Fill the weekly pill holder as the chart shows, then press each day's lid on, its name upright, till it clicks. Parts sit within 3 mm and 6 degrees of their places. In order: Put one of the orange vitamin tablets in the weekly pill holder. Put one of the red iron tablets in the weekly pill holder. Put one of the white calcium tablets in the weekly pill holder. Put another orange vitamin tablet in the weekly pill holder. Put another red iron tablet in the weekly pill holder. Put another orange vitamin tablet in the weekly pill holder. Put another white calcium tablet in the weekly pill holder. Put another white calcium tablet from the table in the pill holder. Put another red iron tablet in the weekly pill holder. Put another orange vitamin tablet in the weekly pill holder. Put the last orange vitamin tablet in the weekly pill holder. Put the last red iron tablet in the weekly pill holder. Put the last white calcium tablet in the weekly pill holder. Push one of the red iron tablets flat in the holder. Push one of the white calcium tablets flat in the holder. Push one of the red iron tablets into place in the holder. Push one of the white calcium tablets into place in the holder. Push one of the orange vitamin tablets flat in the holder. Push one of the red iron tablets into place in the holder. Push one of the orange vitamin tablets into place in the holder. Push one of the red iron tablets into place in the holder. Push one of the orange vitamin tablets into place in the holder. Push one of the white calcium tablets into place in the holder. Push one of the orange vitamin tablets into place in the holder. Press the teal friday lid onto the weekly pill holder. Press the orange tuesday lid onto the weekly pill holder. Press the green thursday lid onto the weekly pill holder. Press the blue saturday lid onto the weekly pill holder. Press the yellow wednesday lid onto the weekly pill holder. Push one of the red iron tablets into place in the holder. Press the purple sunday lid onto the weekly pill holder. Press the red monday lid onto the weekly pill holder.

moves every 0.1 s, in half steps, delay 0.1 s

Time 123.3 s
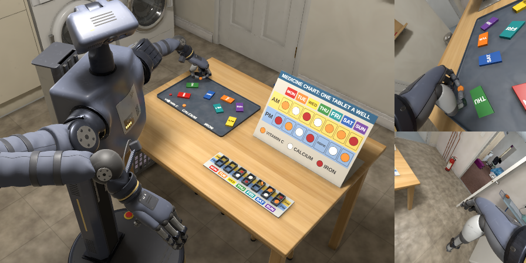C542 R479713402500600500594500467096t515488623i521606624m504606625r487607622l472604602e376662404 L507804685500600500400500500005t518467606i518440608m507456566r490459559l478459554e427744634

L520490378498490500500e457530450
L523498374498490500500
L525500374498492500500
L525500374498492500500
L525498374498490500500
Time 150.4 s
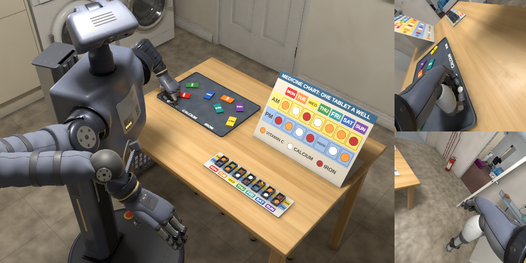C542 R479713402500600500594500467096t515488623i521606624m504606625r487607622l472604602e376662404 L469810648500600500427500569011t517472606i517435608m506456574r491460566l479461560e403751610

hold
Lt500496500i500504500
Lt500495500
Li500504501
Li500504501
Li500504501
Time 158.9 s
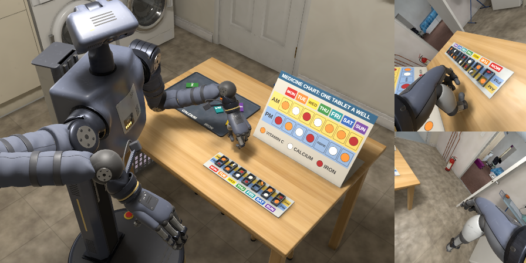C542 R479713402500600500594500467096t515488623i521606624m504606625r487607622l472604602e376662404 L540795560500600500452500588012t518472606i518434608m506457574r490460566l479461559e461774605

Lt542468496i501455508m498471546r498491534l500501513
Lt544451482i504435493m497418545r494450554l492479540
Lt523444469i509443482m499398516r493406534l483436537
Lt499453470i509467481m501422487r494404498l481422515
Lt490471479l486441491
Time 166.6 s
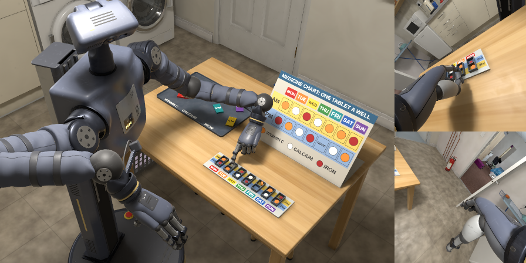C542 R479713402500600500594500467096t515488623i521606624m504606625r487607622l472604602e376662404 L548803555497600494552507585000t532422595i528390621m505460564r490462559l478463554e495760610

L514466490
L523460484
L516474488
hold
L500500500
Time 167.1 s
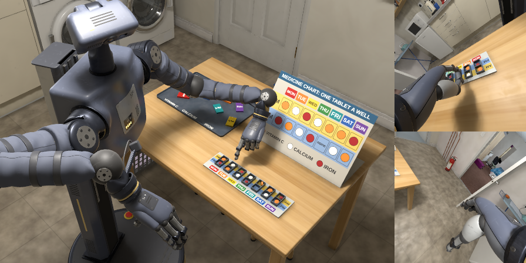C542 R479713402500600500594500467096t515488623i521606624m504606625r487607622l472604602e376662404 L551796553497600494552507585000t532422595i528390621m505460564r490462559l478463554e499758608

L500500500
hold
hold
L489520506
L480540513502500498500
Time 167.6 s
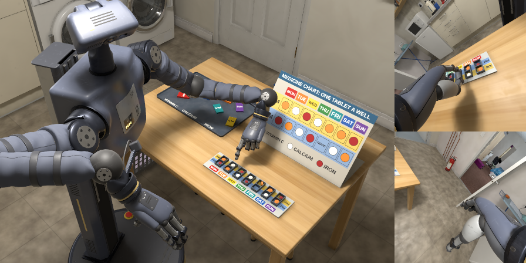C542 R479713402500600500594500467096t515488623i521606624m504606625r487607622l472604602e376662404 L551795553497600494552507585000t532422595i528390621m505460564r490462559l478463554e499758608

L484542512504500499500
L495532505505500497500
L500524500505500497500
L500518498
L497510495502500498500
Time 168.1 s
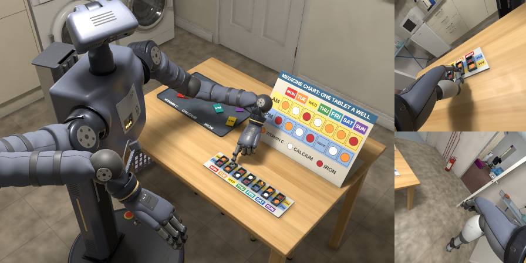C542 R479713402500600500594500467096t515488623i521606624m504606625r487607622l472604602e376662404 L548805555499600498552503585000t532422595i528390621m505460564r490462559l478463554e495760610

L495506493i500501501
L493506493
L495504493
L495504495i501501500
L496500497
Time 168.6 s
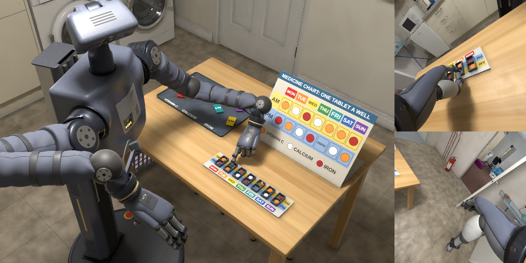C542 R479713402500600500594500467096t515488623i521606624m504606625r487607622l472604602e376662404 L547805554499600498552503585000t532422595i528390622m505460564r490462559l478463554e495761609

L498496498
L498492500
L500482500i500499500
L502472498
L511462494
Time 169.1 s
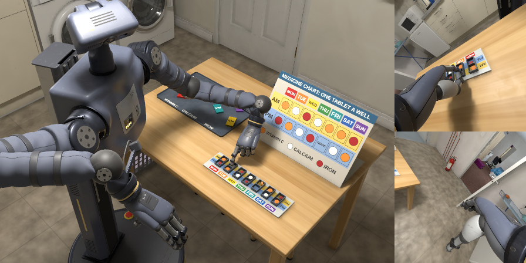C542 R479713402500600500594500467096t515488623i521606624m504606625r487607622l472604602e376662404 L547804554499600499552502585000t532422595i529391621m505460564r490462559l478463554e495760610

L518458491
L513470492
hold
hold
hold
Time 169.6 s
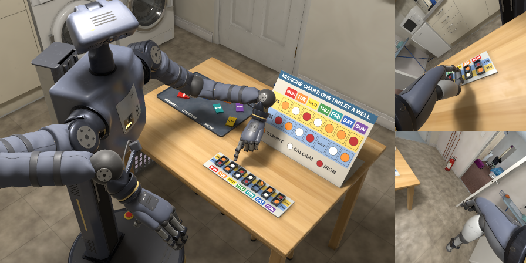C542 R479713402500600500594500467096t515488623i521606624m504606625r487607622l472604602e376662404 L550795552499600499552501585000t532422595i529390622m505460564r490462559l478463554e499758609

hold
hold
L476504510
L450506522
L434508530
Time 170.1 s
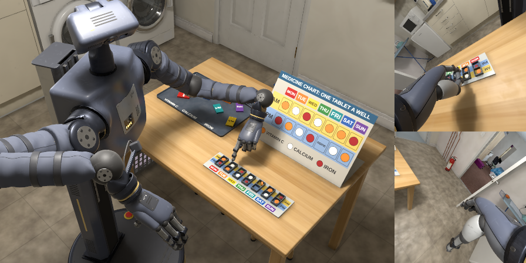C542 R479713402500600500594500467096t515488623i521606624m504606625r487607622l472604602e376662404 L546796553499600499552501585000t532422595i529390622m505460564r490462559l478463554e497759610

L434510530498500502500
L458508520
hold
hold
hold
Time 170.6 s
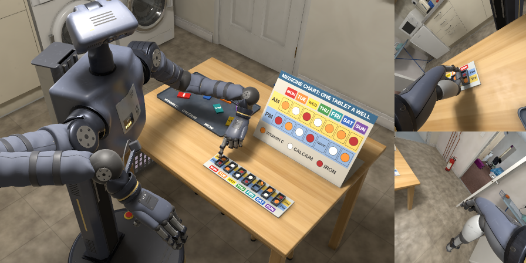C542 R479713402500600500594500467096t515488623i521606624m504606625r487607622l472604602e376662404 L535797558499600498552502585000t532422595i529390622m505460564r490462559l478463554e486759619

hold
hold
L500514500
L500526498
L500530498
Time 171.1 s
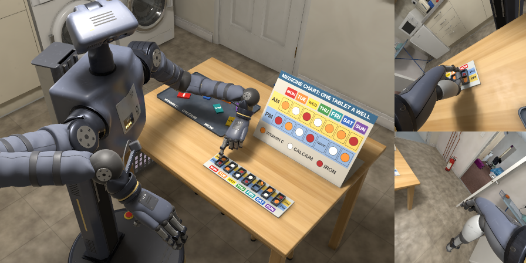C542 R479713402500600500594500467096t515488623i521606624m504606625r487607622l472604602e376662404 L535800558498600498552503585000t532422595i529390622m505460564r490462559l478463554e486759618

L500528500
L500524502e493510493
L498518500
L498510498
L496506497
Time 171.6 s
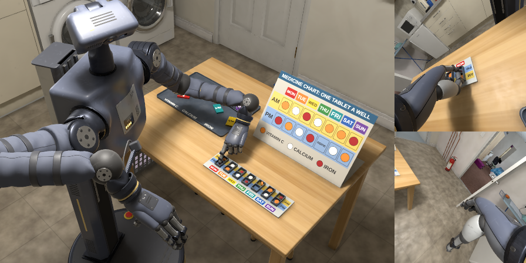C542 R479713402500600500594500467096t515488623i521606624m504606625r487607622l472604602e376662404 L535805558498600497552503585000t532422595i529390621m505460564r490462559l478463554e485761617

L494506497
L492506497
L494502497
L496500497
L498496500i500499499
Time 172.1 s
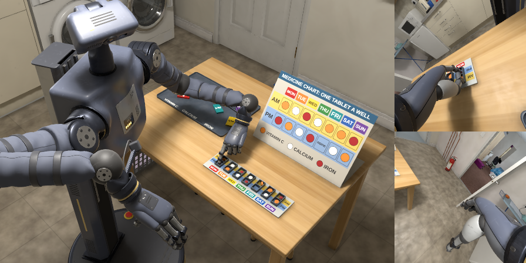C542 R479713402500600500594500467096t515488623i521606624m504606625r487607622l472604602e376662404 L534805557498600497552504585000t532422595i528391622m505460564r490462559l478463554e484761617

L500490500
L500482500
L502472500
L509462493
L518456489
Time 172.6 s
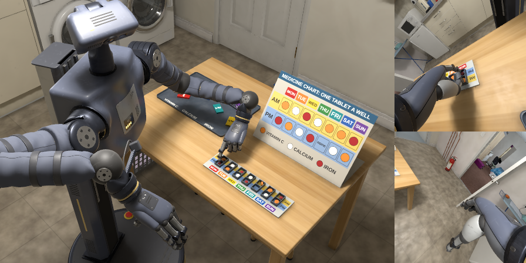C542 R479713402500600500594500467096t515488623i521606624m504606625r487607622l472604602e376662404 L535800557499600498552502585000t532422595i528390621m505460564r490462559l478463554e485760618

L513472492
hold
L500500500
hold
hold
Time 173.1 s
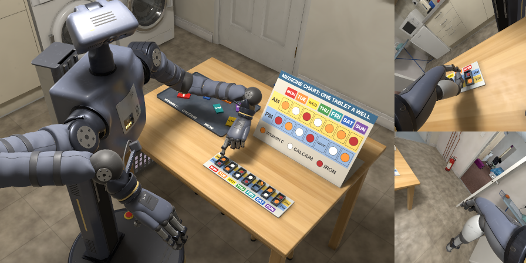C542 R479713402500600500594500467096t515488623i521606624m504606625r487607622l472604602e376662404 L537796556499600498552502585000t532422595i528390621m505460564r490462559l478463554e488759617

hold
L526502476
L553506450498500502500
L570510432
L570512432498500502500
L546508457
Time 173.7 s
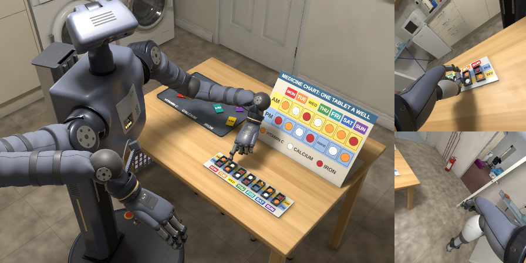C542 R479713402500600500594500467096t515488623i521606624m504606625r487607622l472604602e376662404 L544797549498600497552504585000t532422595i528390621m505460564r490462559l478463554e497760607

L514502486498498500500
L500500502
L499500504498500500500
L500500500
hold
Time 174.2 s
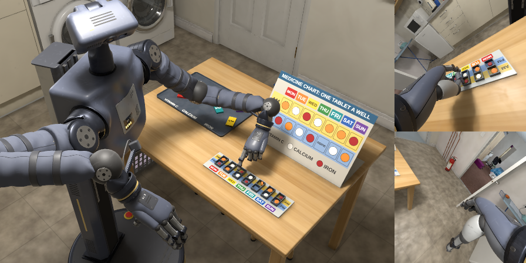C542 R479713402500600500594500467096t515488623i521606624m504606625r487607622l472604602e376662404 L552798542497600495551506586000t532422595i528390621m505460564r490462559l478463554e502760600

hold
hold
L500514502
L500528502
L498532500
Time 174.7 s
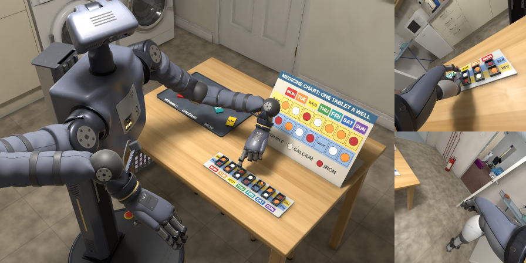C542 R479713402500600500594500467096t515488623i521606624m504606625r487607622l472604602e376662404 L552799541497600495552506585000t532422595i528390621m505460564r490462559l478463554e502760600

L500528500
L500522500
L500518500
L498510500
L494506501i500502501
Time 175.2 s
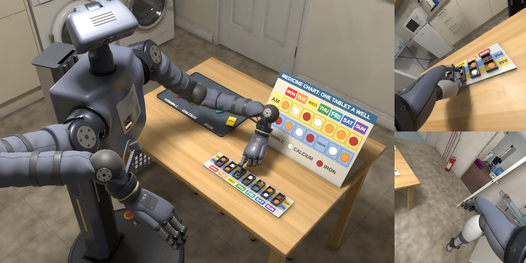C542 R479713402500600500594500467096t515488623i521606624m504606625r487607622l472604602e376662404 L552806541497600495552506585000t532422595i529389620m505460564r490462559l478463554e501762599

L491504503
L491504503
L494502501i502502501
L496500501
L498496502
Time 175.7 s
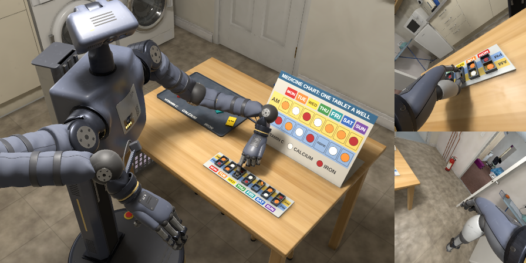C542 R479713402500600500594500467096t515488623i521606624m504606625r487607622l472604602e376662404 L551806542496600494551507586000t532422595i528390621m505460564r490462559l478463554e500762600

L498490502i501501501
L500482500
L502472498i500499500
L509462493
L516456490i499499499
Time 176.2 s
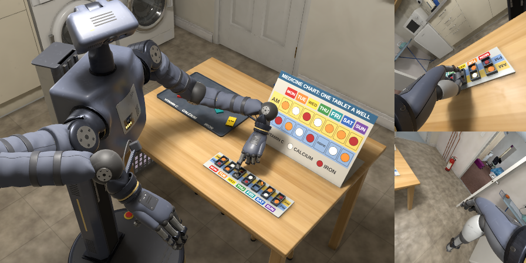C542 R479713402500600500594500467096t515488623i521606624m504606625r487607622l472604602e376662404 L551802542497600495552506585000t532422595i530391622m505460564r490462559l478463554e501761601

L513470492
hold
L500500500
hold
hold
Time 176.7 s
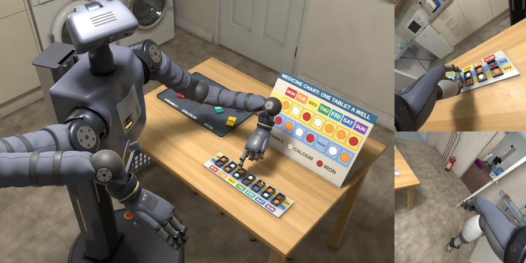C542 R479713402500600500594500467096t515488623i521606624m504606625r487607622l472604602e376662404 L553796540497600495552506585000t532422595i529390621m505460564r490462559l478463554e504760600

hold
L490522509
L481542515
L486542512
L495530505
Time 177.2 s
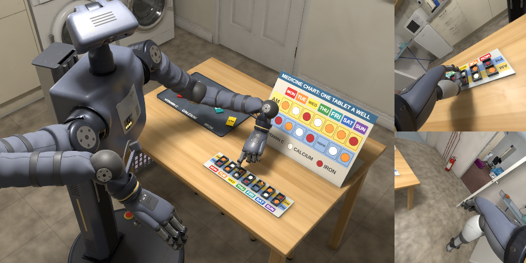C542 R479713402500600500594500467096t515488623i521606624m504606625r487607622l472604602e376662404 L551800542497600495552506585000t532422595i529390621m505460564r490462559l478463554e501761601

L498524500
L500520498
L503510496
L505506497
L505504495
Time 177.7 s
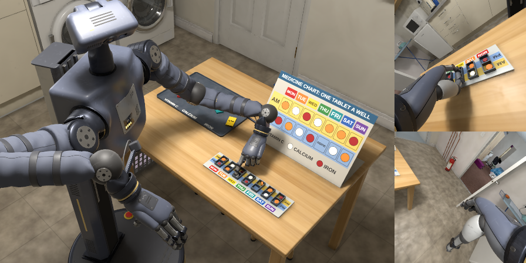C542 R479713402500600500594500467096t515488623i521606624m504606625r487607622l472604602e376662404 L551806542496600495552506585000t532422595i530389621m505460564r490462559l478463554e500762601

L505504493i499502501
L505502495
L502498498i498503502
L502494498
L502488498
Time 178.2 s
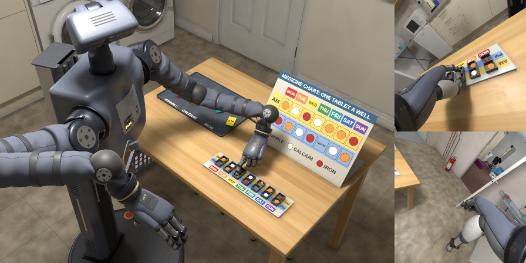C542 R479713402500600500594500467096t515488623i521606624m504606625r487607622l472604602e376662404 L551806541496600495552507585000t532422595i529389621m505460564r490462559l478463554e501762600

L500482500
L502472500
L509462493i501499499
L518456489
L513472492
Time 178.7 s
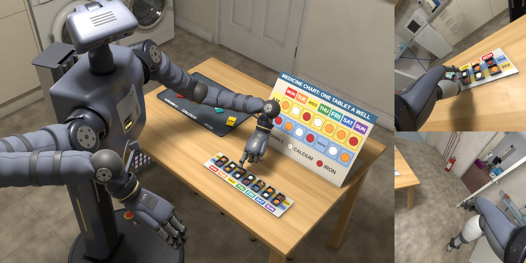C542 R479713402500600500594500467096t515488623i521606624m504606625r487607622l472604602e376662404 L552800541497600495552506585000t532422595i528391622m505460564r490462559l478463554e503760600

L505490497
hold
hold
hold
hold
L531500487498494500500
